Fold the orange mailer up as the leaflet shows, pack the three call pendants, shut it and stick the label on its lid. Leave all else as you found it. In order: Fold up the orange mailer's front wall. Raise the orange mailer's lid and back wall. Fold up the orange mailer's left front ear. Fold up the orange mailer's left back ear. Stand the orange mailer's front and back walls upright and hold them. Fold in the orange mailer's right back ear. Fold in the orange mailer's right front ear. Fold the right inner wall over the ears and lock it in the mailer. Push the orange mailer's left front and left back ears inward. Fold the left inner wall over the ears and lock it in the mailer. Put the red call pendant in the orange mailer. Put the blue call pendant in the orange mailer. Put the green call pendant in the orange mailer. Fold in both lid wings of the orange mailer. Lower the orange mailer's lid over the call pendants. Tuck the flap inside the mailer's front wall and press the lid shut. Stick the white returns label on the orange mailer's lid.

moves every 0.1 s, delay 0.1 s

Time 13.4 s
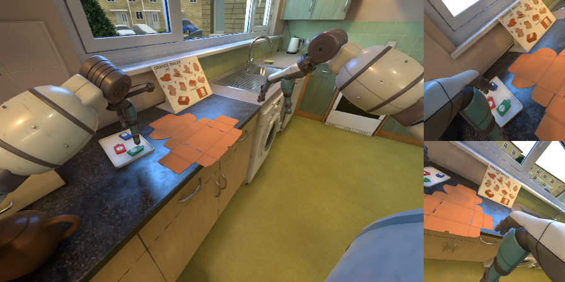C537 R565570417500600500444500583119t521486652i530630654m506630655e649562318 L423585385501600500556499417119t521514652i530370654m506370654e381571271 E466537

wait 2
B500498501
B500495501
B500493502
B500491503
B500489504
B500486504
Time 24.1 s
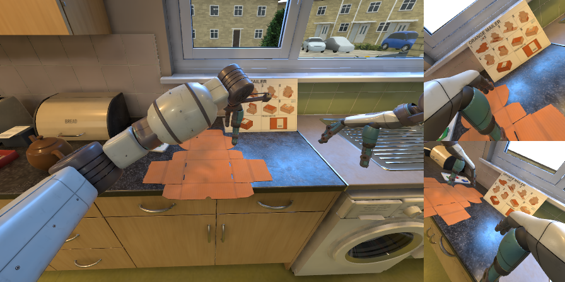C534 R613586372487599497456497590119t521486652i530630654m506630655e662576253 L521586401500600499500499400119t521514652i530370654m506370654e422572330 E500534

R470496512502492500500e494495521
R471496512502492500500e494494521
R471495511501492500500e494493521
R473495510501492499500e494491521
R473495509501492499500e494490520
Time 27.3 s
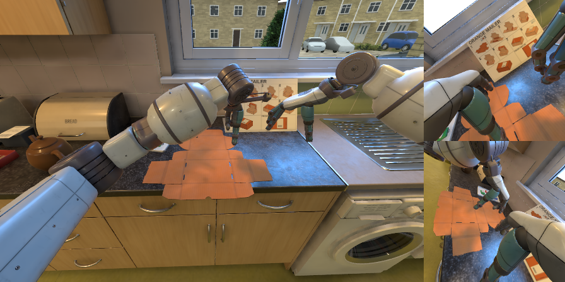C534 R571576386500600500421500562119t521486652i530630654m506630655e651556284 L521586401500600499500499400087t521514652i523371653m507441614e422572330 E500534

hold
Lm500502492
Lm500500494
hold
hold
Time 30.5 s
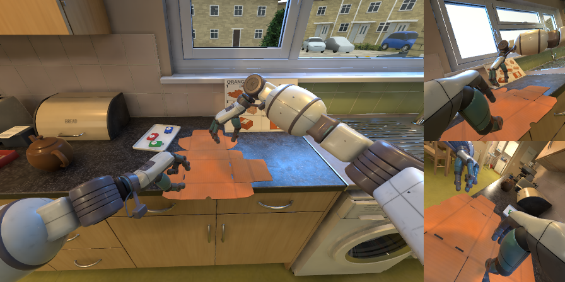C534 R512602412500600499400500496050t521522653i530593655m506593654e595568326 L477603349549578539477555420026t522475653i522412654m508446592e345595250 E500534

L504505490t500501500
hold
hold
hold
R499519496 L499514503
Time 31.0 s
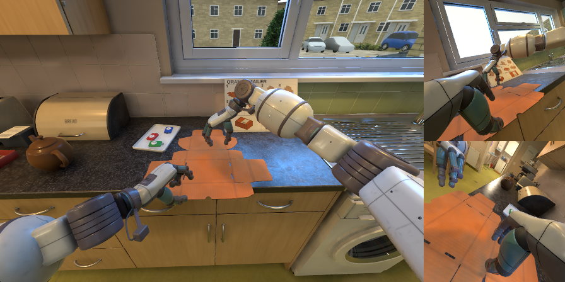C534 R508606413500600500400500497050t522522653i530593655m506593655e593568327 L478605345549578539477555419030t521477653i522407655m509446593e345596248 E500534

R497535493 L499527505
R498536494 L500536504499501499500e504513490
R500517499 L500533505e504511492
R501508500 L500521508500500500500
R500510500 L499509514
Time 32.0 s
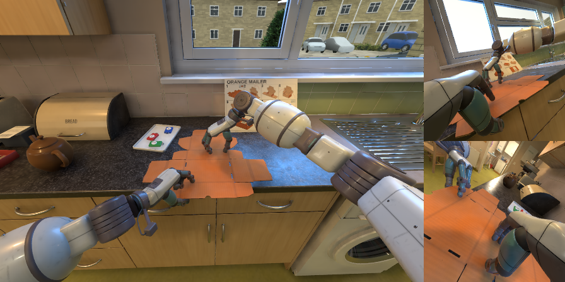C534 R507616411500600500400500497050t522522653i529592654m506593654e594574325 L478616354549578538477554419034t522482653i522407655m509446593e348601251 E500534

L500467508t499494500e496482516
Ri501502501m500501500 L500468509t499493500e496482516
L500468510t499492500e498483517
L501468513t500492500
Rt500501500 L501469515t500493500
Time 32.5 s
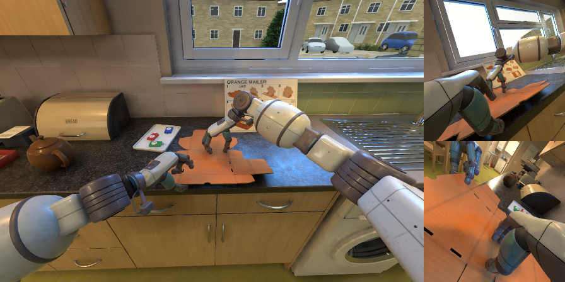C534 R507616411500600500400500497050t521523654i530593655m506594654e594574326 L478598358549578539477554419031t521478653i522407655m509446593e346593259 E500534

L500470517t500494500
L500471518
L500472520
Rt501500499 L500473522t500498500
L499474523t500499499e504486519
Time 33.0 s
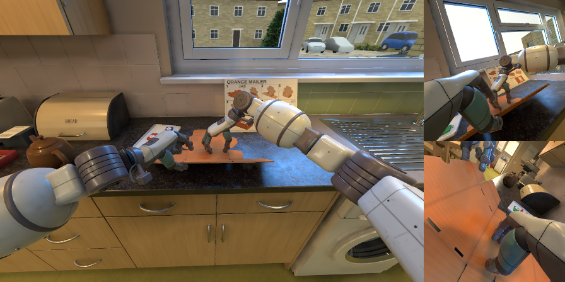C534 R507616411500600500400500497050t521523654i530593655m506594654e594574325 L478585365549578538477554419027t521474654i522407655m509446593e348587268 E500534

L499476524
L499478525t501500499
Ri500502500 L499481527
Rt500501500 L499482529t501500500
L499485526
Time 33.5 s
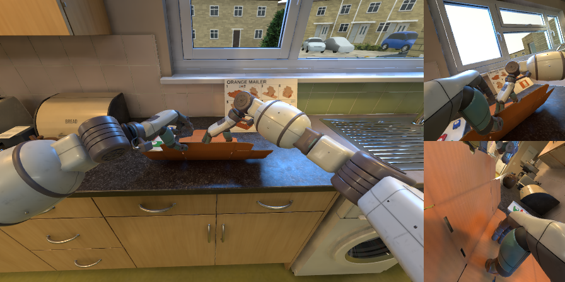C534 R507616411499600500400499497050t521522653i530593654m506594654e594575325 L477574377549578538477554419029t522476653i522407655m509446593e352582278 E500534

Ri500502501 L500499504
Rt500501501 L500515479t500499500
Ri500502501m500499500 L501528464e487510473
L500532465
L501536469t499499500
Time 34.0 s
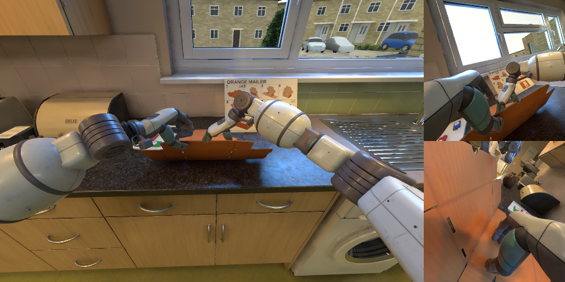C534 R507616411500600500400500497050t521523653i530593655m506593654e594574326 L477579371549578539477555420030t522477653i522407655m509446593e349585272 E500534

Rt501501500 L501539473
L501541476
R500508501 L501539479
R500495500 L501526487t500501500
R500481498e505489501 L500511496
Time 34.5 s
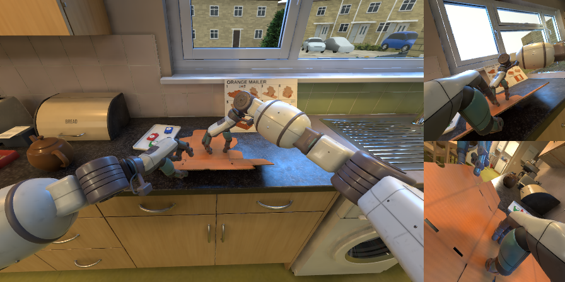C534 R507616411500600500400500497049t521523653i530593655m506593654e594574325 L478596359549578539477555420029t521476653i522407655m509446593e347593259 E500534

R499473484i500501500e516488497 L500501501
R498476468t500499500i500499500
R497485457
R496490456
R495496456e525505485
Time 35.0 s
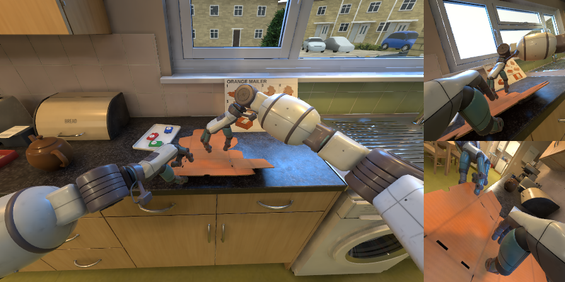C534 R506606398501600501400501497050t522523653i530594655m506593654e605572321 L478597358549578539477555419030t521477653i522407655m509446593e347593259 E500534

R494502458e522505486
R496512471 L500501500
R498521486
R500522496 L500505499
R501520498 L500509498e499501497
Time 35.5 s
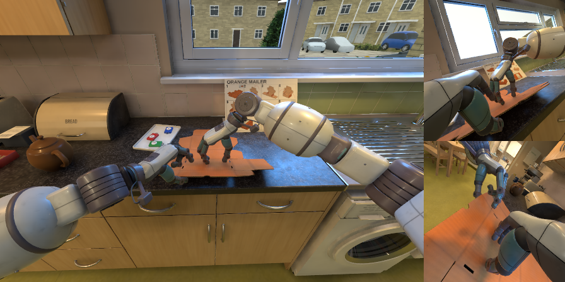C534 R504609384500600501400500497050t522523653i530593655m506593654e611576316 L478597358549578539477555419032t521479653i522407655m509446593e347593259 E500534

R501519499 L500511498t501497500
R501519499 L500511498t501496500
R501520500i500500499 L500510500t501495500
R501520501 L500511501t501494500
R501520501 L500511502t502493500
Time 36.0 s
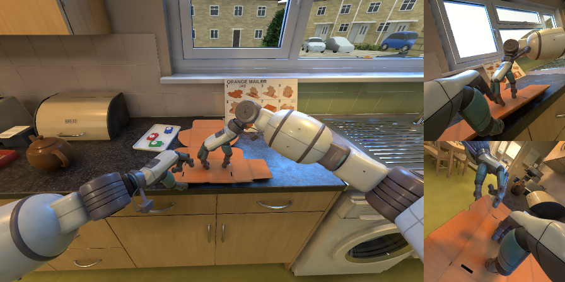C534 R504615383499600500400499497050t522523653i530594654m506593654e612579315 L478603357549578539477555420034t521481654i522407655m509446593e347595256 E500534

R501519501i500499500 L500511502t502492499
R501520501i500500501m500501500 L500508503
Rt499500500i500500501
Lt500495500
Ri500501501
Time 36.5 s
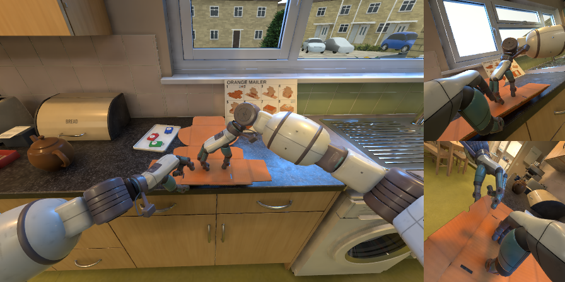C534 R504616384500600500400500497050t521522653i530592654m506593654e611580316 L478606358549578539477555420030t522477653i522407655m509446593e347597256 E500534

hold
R501520503500501500500m500501501 L500499507500501500500t499496499
R500520505500502500500 L501495514500502500500
R499520506500502499500i500502502 L502491520499500500500
Rt500502501i500503502 L501490522499496500500
L500491522500492500500
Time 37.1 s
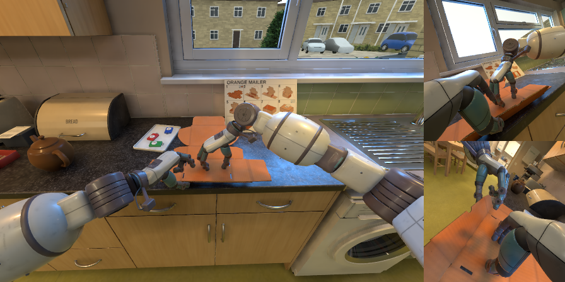C534 R503616384500600500400500499051t521520653i531589655m506593655e611580316 L478603363549578539477555419031t521478653i522407655m509446593e349596261 E500534

R502520505500501499500t500505500i499506501 L499493523500489500500e515514514
R501520506497501500500i499507501 L498495524500488500500t500494500
R502520508492501501500t500505500 L498497525500487500500
R501519508488501502500i499507501m500499500e489505505 L498501524500487500500
R501519508486501503500i499505500 L498503524500488500500t501493499
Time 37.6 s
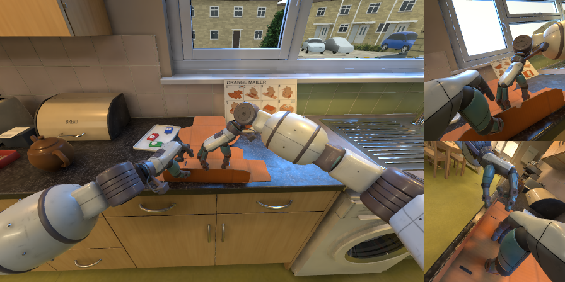C534 R503616385499600491400498500053t523521654i530596656m506594654e608579318 L477600372541578547493554416031t521478653i522407655m509446593e357605267 E500534

R502519507488501503500t498505500i500499499 L498507524500491501500
R502520505492500502500i500496499 L499509524500494501500t501493499
R501520503t497505499 L497505516
Rm499498501 L492495503
R500518500502501500500t496505499 L488482498498500499500t499496500e488483500
